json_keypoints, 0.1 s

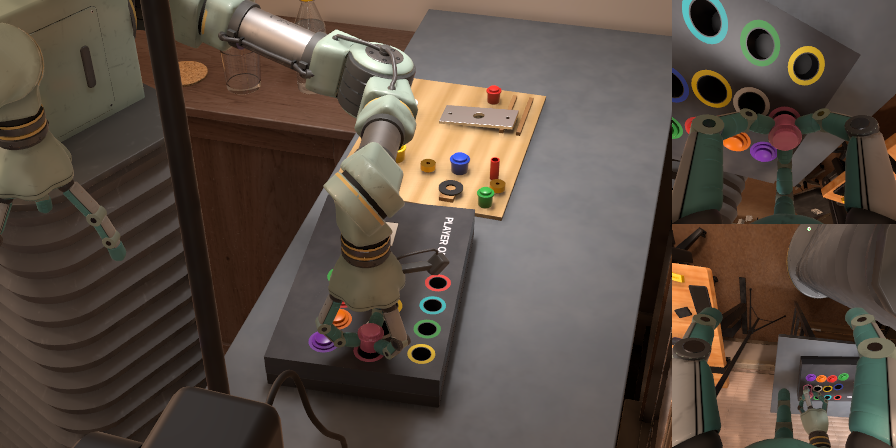R 305 -170 274, 0 0 -100, 0 100 0, 142, tips 0 -82 147, 71 41 147, -71 41 147. L 557 96 70, 0 0 -100, 99 -13 0, 24, tips 0 22 132, 18 -9 131, -16 -8 132. Base. Camera 1208 -625 1022, -55 57 -61, 74 67 -5
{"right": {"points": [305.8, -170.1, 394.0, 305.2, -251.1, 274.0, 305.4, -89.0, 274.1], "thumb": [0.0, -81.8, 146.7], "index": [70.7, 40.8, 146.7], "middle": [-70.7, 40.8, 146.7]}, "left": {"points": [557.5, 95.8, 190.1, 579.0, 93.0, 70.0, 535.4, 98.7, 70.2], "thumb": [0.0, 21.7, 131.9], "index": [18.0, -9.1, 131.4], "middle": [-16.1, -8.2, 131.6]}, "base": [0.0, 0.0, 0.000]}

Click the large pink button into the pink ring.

{"right": {"points": [305.7, -169.9, 394.1, 305.1, -251.1, 274.2, 305.3, -89.0, 274.0]}, "left": {"points": [557.7, 95.0, 186.3, 572.0, 93.1, 66.2, 542.9, 97.0, 66.3], "thumb": [0.0, 20.7, 131.4], "index": [16.0, -7.6, 130.4], "middle": [-14.1, -7.2, 131.1]}}
